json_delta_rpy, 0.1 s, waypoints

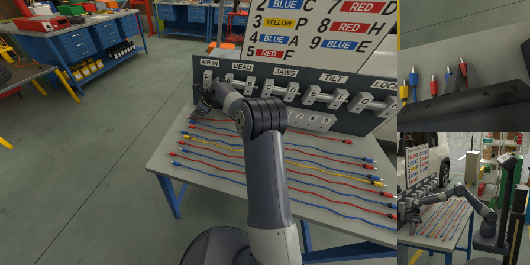R 590 387 18, -4 57 -82, 100 8 0, 16. Base. Camera 18 178 531, 66 20 -73, 29 -96 0

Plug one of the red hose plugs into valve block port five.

{"arm": {"position": {"x": -0.3, "y": 0.3, "z": 0.0}, "rotation": {"roll": -0.3, "pitch": 0.1, "yaw": -0.7}, "grip": 0.00}, "base": {"forward": 0.7, "left": 0.2, "turn_left": 0.1}}
